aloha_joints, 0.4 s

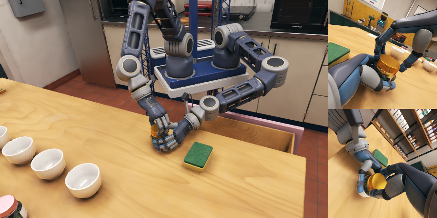R joints 45 33 8 103 50 40 -104, 661 -375 978, 0 0 -100, 89 46 0, 46, tips 11 11 104, 18 68 105, 3 70 105, -11 63 102. L joints 6 97 81 90 9 -14 -24, 660 -383 937, -33 -90 -28, -94 34 0, 52, tips 12 -7 104, 19 -72 106, 3 -73 105, -10 -75 102. Torso joints 544. Camera 1257 -500 1456, -81 20 -56, 29 96 -7
[0.108, 1.694, 1.409, 1.575, 0.158, -0.237, -0.413, 0.65, 0.012, -0.007, 0.104, 0.019, -0.072, 0.106, 0.003, -0.073, 0.105, -0.010, -0.075, 0.102, 0.788, 0.573, 0.143, 1.791, 0.871, 0.693, -1.822, 0.57, 0.011, 0.011, 0.104, 0.018, 0.068, 0.105, 0.003, 0.070, 0.105, -0.011, 0.063, 0.102, 0.544]

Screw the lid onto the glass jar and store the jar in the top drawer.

[0.108, 1.691, 1.407, 1.577, 0.163, -0.240, -0.411, 0.47, 0.015, -0.044, 0.095, 0.017, -0.048, 0.101, 0.003, -0.059, 0.102, -0.011, -0.069, 0.102, 0.607, 0.450, 0.070, 2.020, 1.205, 0.119, -1.403, 0.38, 0.016, 0.049, 0.091, 0.017, 0.045, 0.099, 0.004, 0.055, 0.102, -0.009, 0.059, 0.102, 0.544]
